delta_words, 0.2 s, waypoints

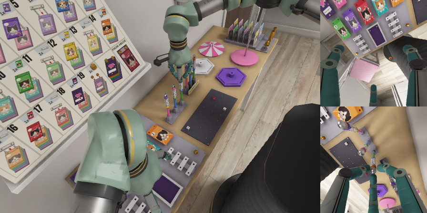R 17 510 546, 0 100 0, 11 0 99, 19, tips 0 -18 147, 15 9 147, -16 8 147. L -91 443 109, 0 100 0, 60 0 80, 142, tips 0 82 147, 71 -41 147, -71 -41 147. Camera 699, -11 79 61, 99 14 0

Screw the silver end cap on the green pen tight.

R right 0 ccw 39 open 1t500500500i499500500m500500500 L right 0
